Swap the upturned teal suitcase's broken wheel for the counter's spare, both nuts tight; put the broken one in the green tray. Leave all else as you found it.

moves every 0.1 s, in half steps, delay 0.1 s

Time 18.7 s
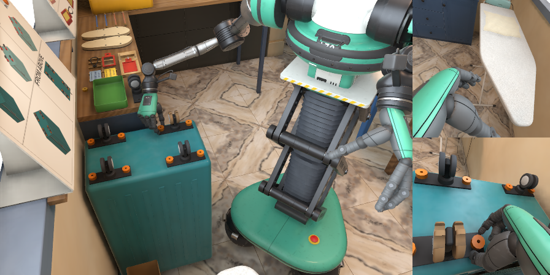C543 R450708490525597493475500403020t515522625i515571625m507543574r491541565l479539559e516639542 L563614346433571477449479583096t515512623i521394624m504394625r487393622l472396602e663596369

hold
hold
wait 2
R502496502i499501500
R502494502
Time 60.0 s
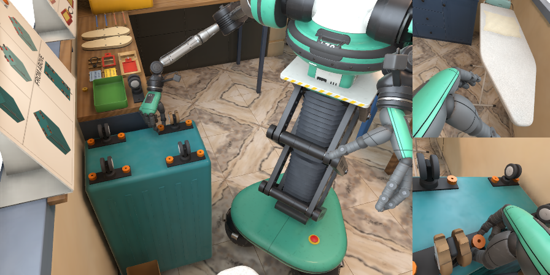C543 R450707491522597488452500412012t516527625i515565626m506543573r490540566l478539559e516628553 L563614346433571477449479583096t515512623i521394624m504394625r487393622l472396602e663596369

R500498500500500500500t500509497i501492497m500500499r500500499l501500499
R500500500500488500500t501515496i502488496m500500497r500500497l501501497
R500500498502446500500t501516496i502486496
R498500496502402500500i502486496m500500497r500500497
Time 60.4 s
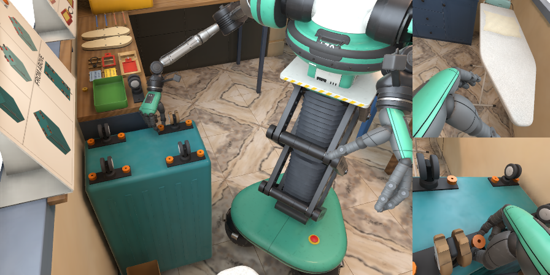C543 R450707491523597488455500411010t515528624i515563625m506543573r490541565l479539558e516628553 L563614346433571477449479584096t515512623i521394624m504394625r487393622l472396602e663596369

R498498494500378500500m500500497r500500497l500500498
R500498496500374498500m500500497l500500498
R502498498502374498500m500500497r500500497l500501498
R502498500502372500500
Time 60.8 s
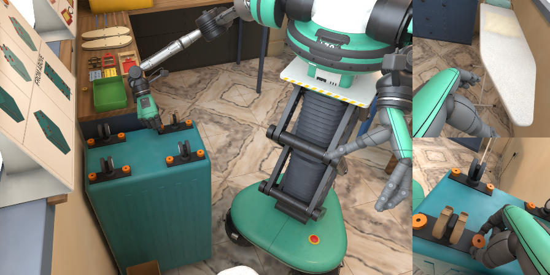C543 R450708490524597507528500404009t517528624i515562625m506543569r490540561l479540555e498628538 L563614346434571477449479583096t515512623i521394624m504394625r487393622l472396602e663596369

R502498500502372500500t498514496m500500497r500501497l500501498
R502498500504384500500t499510497i502490497m500500498r500500498
R502498500504428500500t500502499i501496499m500500501r500500501l500499500
R500498502502482500500t501499500i500499500l500499501
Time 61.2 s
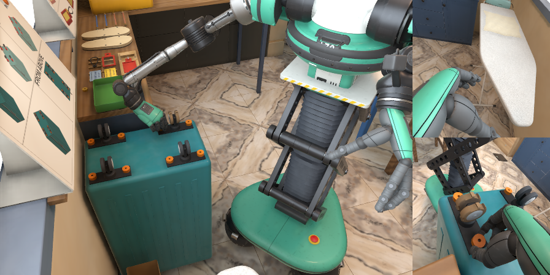C543 R450707490510597522591500459009t516530624i515564626m507544566r490541558l478541553e488628520 L563614345434571477449479583096t515512623i521394624m504394625r487393622l472396602e663596369

R498500502500548500500t501497500i500500499
R496500504500598500500t501497500i500501499
R496500504500624500500t501497500
R496500504500628500500t500496500i500504500m500500501r500500501l500500502e552494604
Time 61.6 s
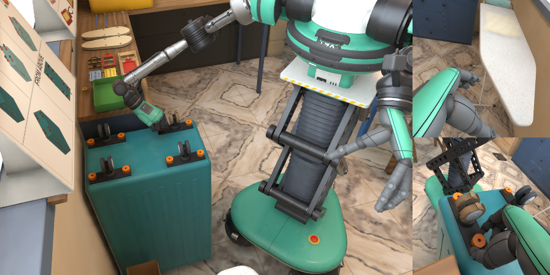C543 R450707491515597520581500441013t517527624i515566625m507543568r490541560l478540554e489628523 L563614346433571477449479584096t515512623i521394624m504394625r487393622l472396602e663596369

R498502504500630500500t499498500m500499503r500500502l501499503
R498500504498630500500t498499500m500500505r500498503l501499504
R500498504498630502500i500501500m500500505r500499503l501499504
R500498506498618502500t499503500i500496500m500501504r500500504l500500503
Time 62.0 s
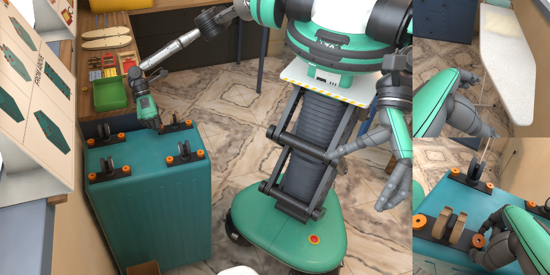C543 R450708490526597502505501400017t516524624i515570625m507543570r491540562l479539557e502627544 L563614346434571477449479584096t515512623i521394624m504394625r487393622l472396602e663596369

R502496506498574502500t499505500i500495500
R500498502498530502500i500495500
Rt500504500i500495500
Rt500499500i500495500
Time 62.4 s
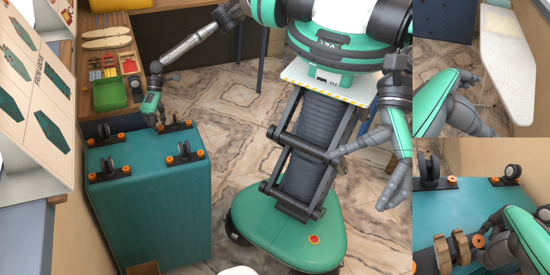C543 R450707491522597488453500412013t515527624i515566626m507544574r491540566l479539560e515626554 L563614346433571477449479584096t515512623i521394624m504394625r487393622l472396602e663596369

Ri500495500
Rt500506499i500496499
Rt501512497i501492497m500500497r499500498l500500498
R500502500500470498500t501511498i501494498r500500497l501500497
R500502496502422498500t501508498i501495498m500500497
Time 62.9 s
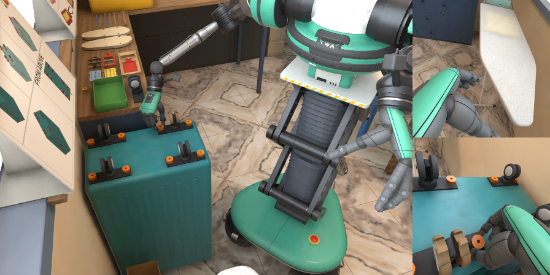C543 R450707491522597488452500412011t515527624i515563626m507544574r490540565l479539559e515626554 L563614346433571477449479583096t515512623i521394624m504394625r487393622l472396602e663596369

R500500494502386500500t501506499i501494498m500500497r500500497l501500497
R498498494500374500500t499507499i501492498m500500497r500500497
R500498496500372498500t498509498i501491498m500500497l500500498
R502496498502372498500t498510497i501490497m500500497r500500497l500500498
